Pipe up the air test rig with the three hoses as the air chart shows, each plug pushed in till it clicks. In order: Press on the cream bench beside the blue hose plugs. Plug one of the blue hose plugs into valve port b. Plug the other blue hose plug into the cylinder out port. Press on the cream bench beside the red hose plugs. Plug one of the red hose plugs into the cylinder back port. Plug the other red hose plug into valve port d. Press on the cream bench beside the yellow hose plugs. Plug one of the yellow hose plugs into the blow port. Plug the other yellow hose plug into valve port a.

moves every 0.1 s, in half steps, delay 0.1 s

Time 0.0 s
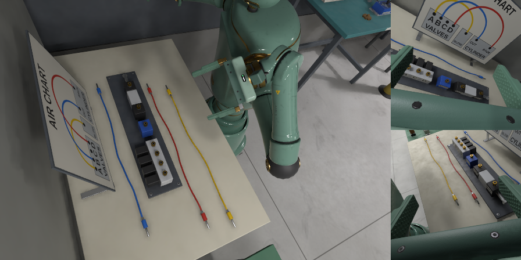C558 R495643473510540409401493486110e512678560 L526625350415550481459463584110e593653320

hold
B499502505
B498509519
R503498497 L503500497 B495516536
B493523550
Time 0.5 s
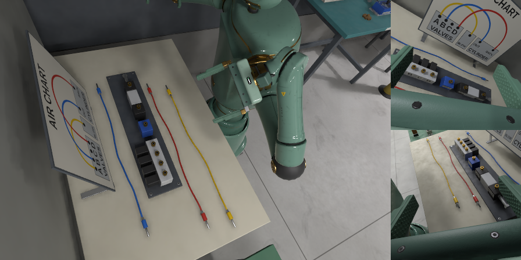C558 R496643464516540410402494480110e508678551 L534625343417550476454464581110e603653316

B491527558
B490528563
B491527560
B493524552
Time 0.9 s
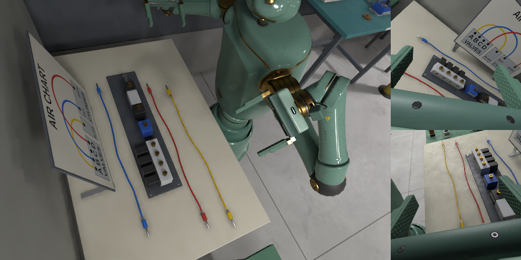C558 R503643433532540414408493462110e498678521 L563625321422550461441463571110e635653308

B495518539
B497510522
hold
hold
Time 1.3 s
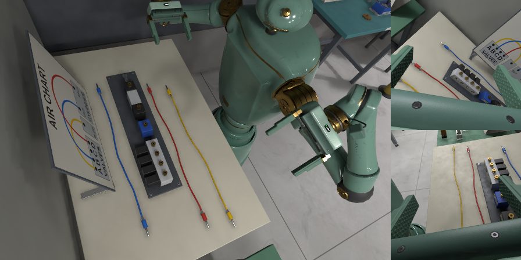C558 R508643421538541417411493455110e496678508 L576625313426550455435463567110e649653306

hold
hold
hold
hold
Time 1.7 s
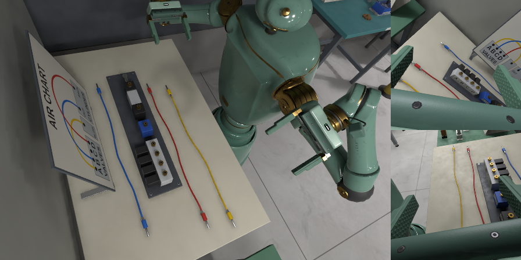C558 R508643421538540417411493456110e496678508 L575625313426550455435463567110e648653306

hold
hold
hold
R494504497503504503460 L494512497503508500460
R487508493506506508460 L484526493504516501460
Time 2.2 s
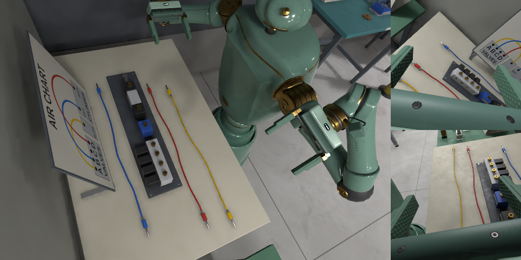C558 R507643421538541417410493456109e496678509 L575625314425550456436463567108e649655306

R481512488509508511460 L480538489504524501460
R477514487510512512465 L476546488503528500463
R474514487512514514500 L469550490501532501500
R473516488513512515500 L463554490500534503500
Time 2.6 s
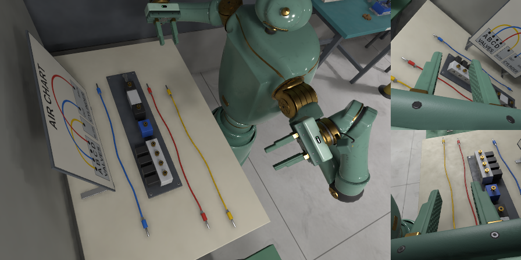C558 R503646418528550418408489462035e494673509 L570634311418551473450461577033e650668309

R473516488513512515500 L461556488497534503500
R471516487512512517500 L461556488493534502500
R473516488513510518500 L460556490490532502500
R474516489515510517500 L456556491487530502500
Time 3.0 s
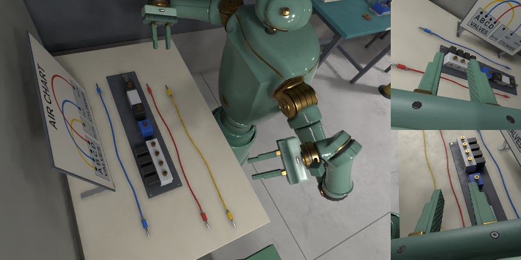C558 R496650415515560421407481468035e492667509 L561647309413549493472463589033e650679314

R474516489515510517500 L453554492483530501500
R474516489513510518500 L455554493480528501500
R473514491513508518500 L455552493479526502500
R473514491515506517500 L453550494477526501500
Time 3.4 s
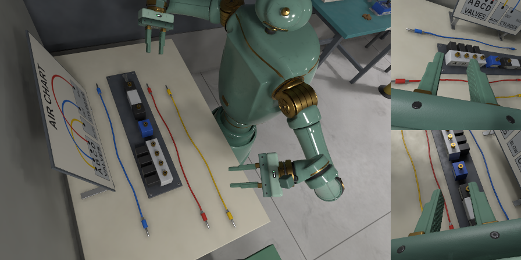C558 R490654413501570428408472472035e491661507 L550659308413549507494474596033e649682315

R474516492516506518500 L453546494473524499500
R476516491516506518500 L453546494470522499500
R477514492516506515500 L455542496470518497500
R474514492517506516500 L455540496469518495500
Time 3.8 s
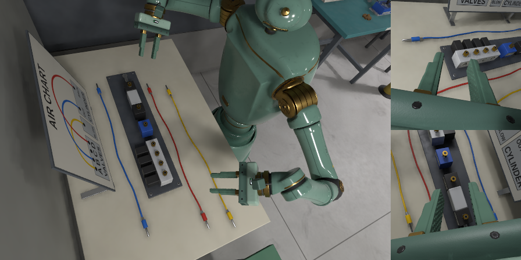C558 R484657411489577438411464472035e489655504 L539669307415551513512494599033e646678311

R476514494517504516500 L453538494469518495500
R476514494517502516500 L456536494469516495500
R476516494517502516500 L457534496467514494500e477450475
R477514495516502515500 L460532496466514493500e471446475
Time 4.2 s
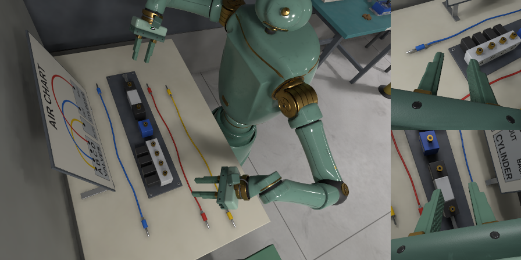C558 R479661409477583449415458469035e488649500 L529678306418556512525516596033e641668306

R477514495519502515500 L463530493466512490500e463466479
R477516495519502515500 L464528491469510490500e453502486
R477516495519500515500 L463526493467512488500
R479516496520500514500 L464526494466512487500
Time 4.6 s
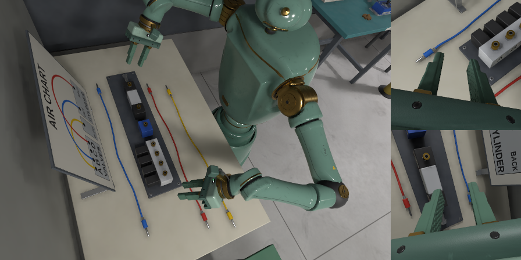C558 R473665408467586461420453463035e488644495 L520685306423564505536536586033e631667303

R477516498519500512500 L466524495467510485500
R479516496519498512500 L466520495468508484500
R479516496522498512500 L467520497470510483500
R479516496522498512500 L472520495471510481500
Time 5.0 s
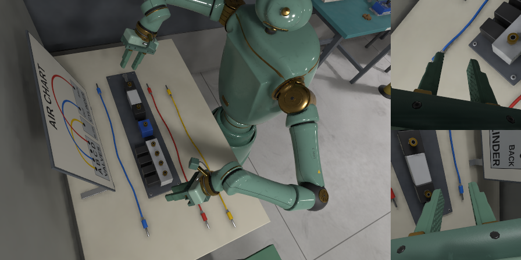C558 R468669407460588475425452455035e488640490 L512691305431572495548551571033e618671302

R480518498520498511500e504474476 L473518494470508480500
R480518498522498509500e505472474 L474516495470508480500
R479518499522498509500e505476472 L474514495472508480500
R480518498520496508500e506474473 L477514495474506478500
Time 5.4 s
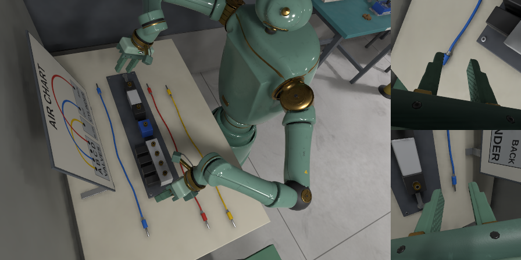C558 R463673406453588489429456445035e488634484 L505695304441579482561558554033e605671303

R480520498521496506500 L479514496474506475500e446474502
R482520499521496506500 L480512495475508474500e448458500
R482520499521496506500 L481510493475506474500e448456503
R480522498523498505500e509488462 L483508492475506474500e445454506
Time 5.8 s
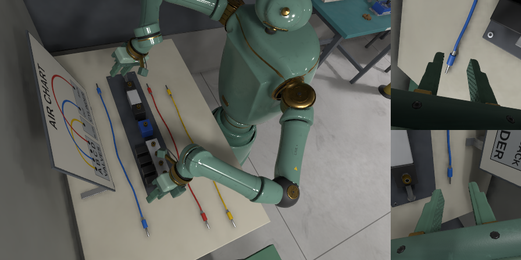C558 R459678406449586502433462436035e490631477 L500698303455584468574554539033e593663303

R482524499523498505500e512484461 L484508493478506474500e447452510
R482526499523496505500e510492463 L487506493479504472500e445452514
R482526499521496504500 L489504495481504471500e443450520
R480530501523498502500 L491504495481504468500e441450524
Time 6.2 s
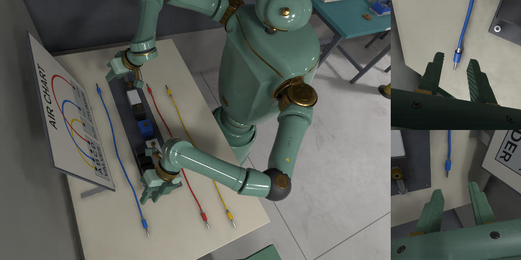C558 R454684406447583516435472429035e492629468 L496700301471584455586544527033e581653307

R482530502523500502500 L493502493481504468500e441452530
R482532502524500501500 L494502492482504469500e443454534
R483532503523500499500 L497500492485502469500e445458538
R483538503521500498500 L500500492485502467500e445464544
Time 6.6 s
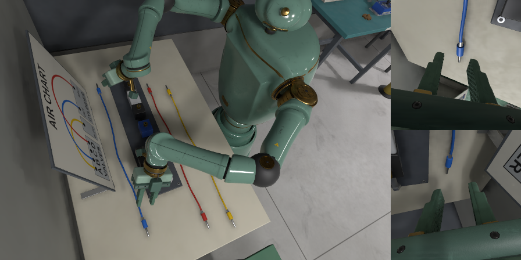C558 R449691406446579530436485425035e494633458 L495702299490582443595525519033e569643314

R483538503520500499500 L501498493485502469500
R487534505517500499500 L503496494488500472500e456484541
R493528504513500498500 L505498494491500478500
R494522503510502498500 L504494496492500485500
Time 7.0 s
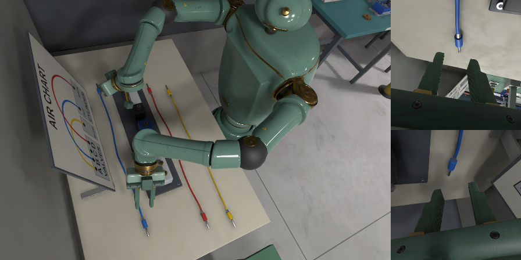C558 R446699407448574542435497424035e497639450 L495702297507575435599505516033e559639323

R496510502 L503498500497500492500
R500502500501500501500
R501498501
hold
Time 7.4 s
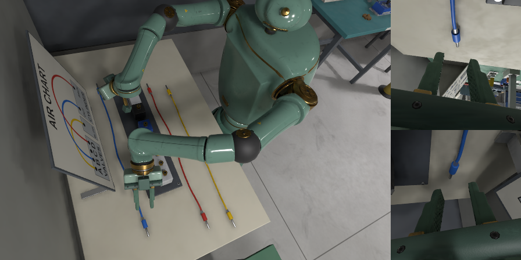C558 R445702407448573545435500424035e498641448 L495702297511573433599500516033e558639324

hold
hold
L503498500
R503498500 L503496500
hold
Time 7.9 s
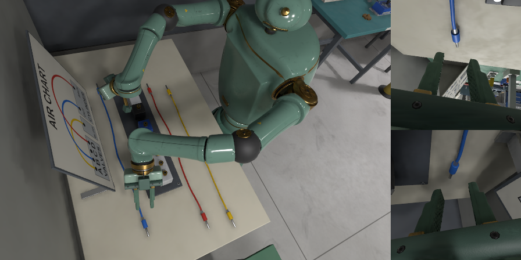C558 R445701407448573544435500424035e498640448 L495702297511573433599500516033e558639324

R501498501
hold
R501498501
R497504506 L501504496
R486514515 L502514486
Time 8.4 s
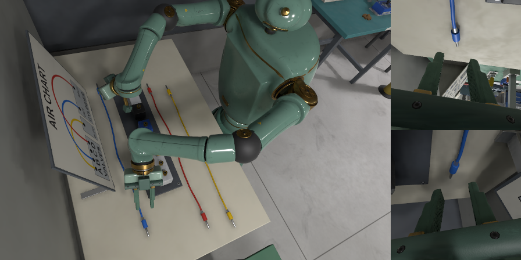C558 R445702408448573544435500424035e497640449 L495702296511573433599500516033e558639324

R477524522 L505522477
R470530526 L505528472
R468534531 L503532470
R471534528 L503532473
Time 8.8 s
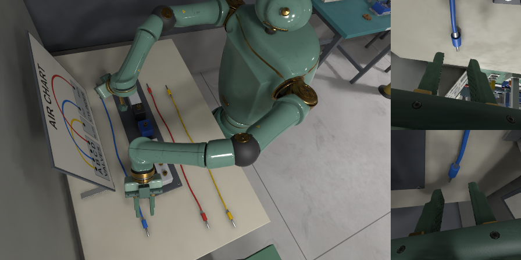C558 R439708413448573545435500424035e495645452 L496708290511574433599500516033e559644323

R478534520 L505530480
R485534516 L504530484499502501500
R490532510 L501528490
R495524506 L501524496
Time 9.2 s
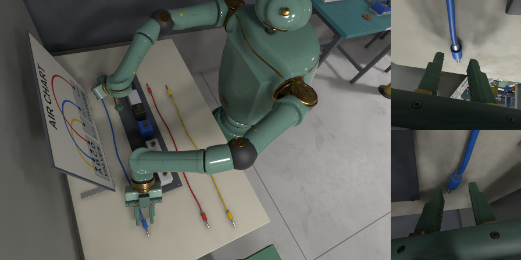C558 R435716417448573545435500424035e495651453 L496715287511573433599500516033e559649323

R500516503 L501516499
hold
hold
R500500500500500500465 L501498501500500500467
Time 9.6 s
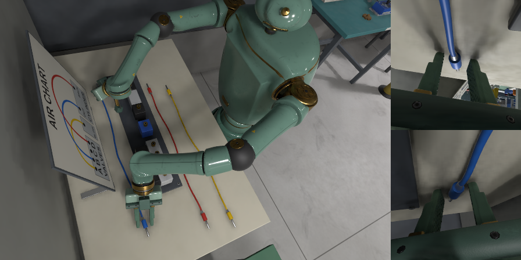C558 R435718417448573544435500424035e495652453 L496717286510573433599500516033e558650323

hold
hold
hold
hold
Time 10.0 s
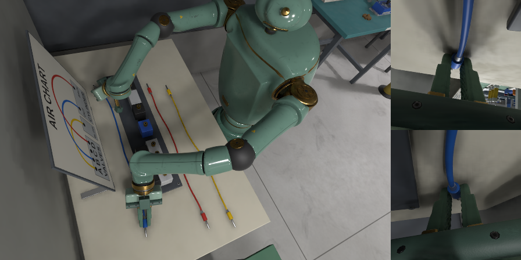C558 R435718417448573545435500424014e495652453 L496717286510573433599500516014e558650323

hold
R506478503492506503500 L503478503502492510500
R510456504482514505500 L509458505505486518500
R516444507476520508500 L513448510505482524500
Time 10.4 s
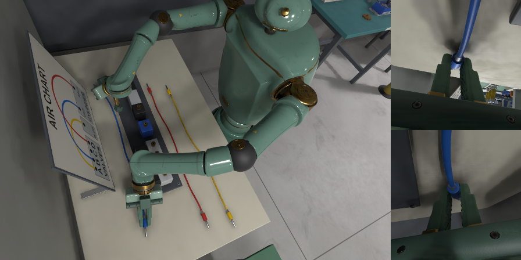C558 R436714417449575542431494428014e493648456 L497713287509575435598507521014e561646320

R519448507475522509500 L514452511505478527500
R520452505473524511500 L516454512505478527500
R520452505472524509500 L516454512507478528500
R523454505472522509500 L516456515507478528500
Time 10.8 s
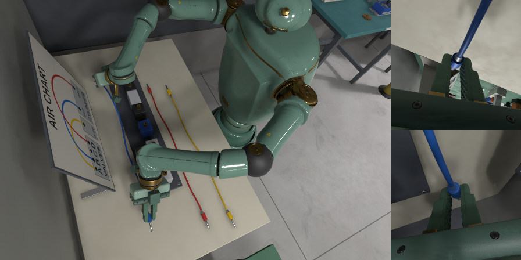C558 R440703418449579536421475444014e491640465 L500703289503579439589525537014e569640314

R526456505473522511500 L517460516505480530500
R526460505472522512500e497466535 L516462518505482530500
R526462502471520511500e500462535 L516464518507482531500
R526464502471518511500e498472537 L516466521507484531500
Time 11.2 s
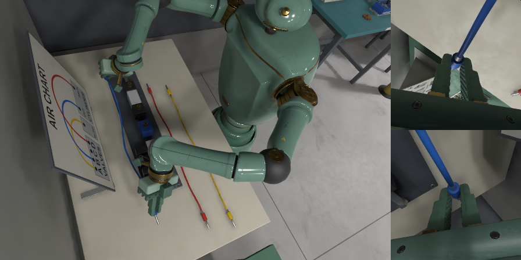C558 R445694419447581526417457465014e490633474 L504694293493581442575543551014e578636309

R527468501469516509500 L516470521508488532500
R525472499468514511500 L513474521508488532500
R527474498468514511500 L513476521510490534500
R527480498466512510500e498496540 L515480522512492534500
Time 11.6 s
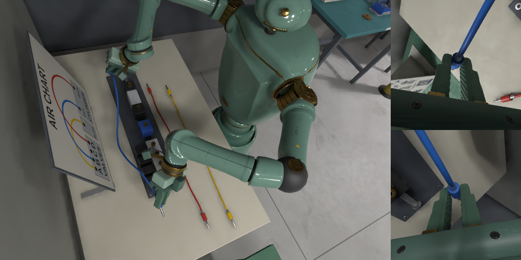C558 R451688419442581513418444487014e489631483 L507688298477581447557556560014e589637304

R525486496466510507500e500496538 L512484522514494532500
R527490495465508505500e498506542 L511490524514494532500
R527494495465506502500 L511494524517496532500
R525498494465504500500 L508496524521500530500
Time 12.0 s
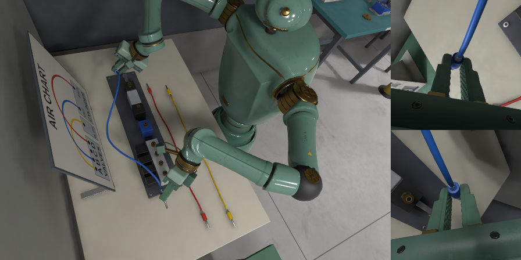C558 R457686418439579496421440508014e489632492 L510685303459579455540560569013e600641300

R525498491463502498500 L506498525523500528500
R525500485463502495500 L504500531525502526500
R528502479464500494500 L498500537526502525500
R532502469464500491500 L496502543528504523500
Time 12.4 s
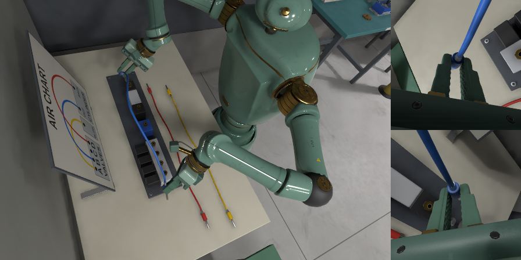C558 R463686414441577475419447526014e489639500 L510685309444577470529552580013e609646299

R533504462464498488500 L492504550530506520500
R535504456466496487500 L488504554533506517500
R534506455468496484500 L483506556533506515500
R533506454470494480500 L483506556533508512500
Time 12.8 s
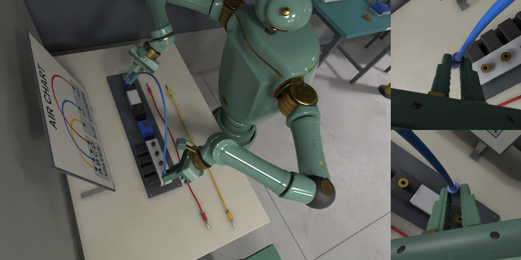C558 R470687405449573455414463537014e488648502 L508687321433574491526535590013e612650299

R531506455470494477500 L485506551534510510500
R530506459472492477500 L486506547534510507500
R524506465475492477500 L487504540534510505500
R518504475479492475500 L491502530530508501500
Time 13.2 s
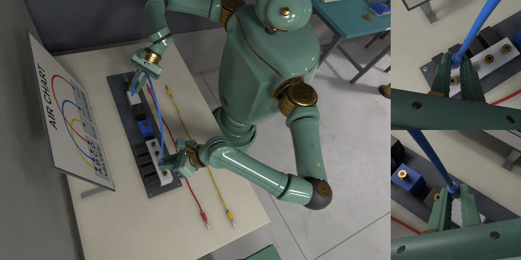C558 R476688395465569437408487538014e489658502 L505688331430570515532512594013e612653299

R511502486482492478500 L495502520525508499500
R505500494490496488500 L497500509516506501500
hold
hold
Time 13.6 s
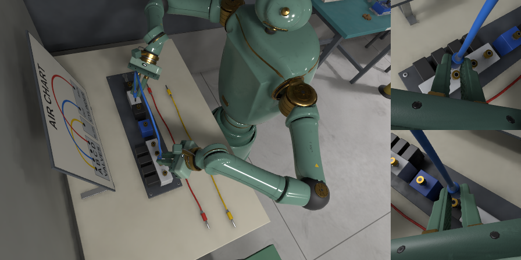C558 R477688393474567431406500535014e490662503 L504688334431568526535500594013e612654299

hold
R500498500
hold
hold
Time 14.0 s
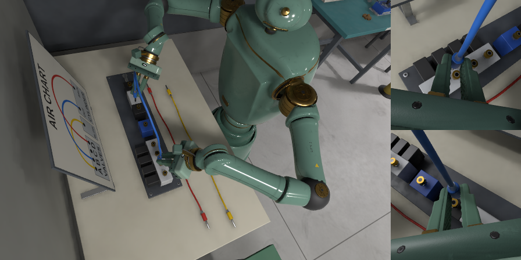C558 R477688393474567431406500535014e490662503 L504688334431568526535500594013e612654299

hold
hold
R511504497 L506502508
R520508494 L510506515
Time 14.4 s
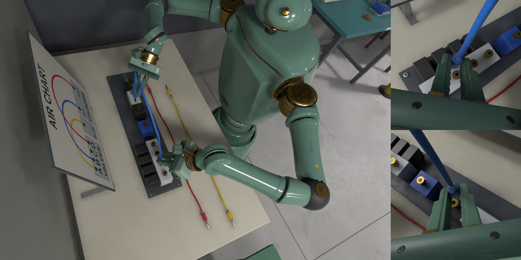C558 R478689393474567431406500535014e490662503 L504688334431568526535500594013e612654299

R517512494 L510510512
R510516495 L507514510
R504518498 L504516504
R503518500 L501514501
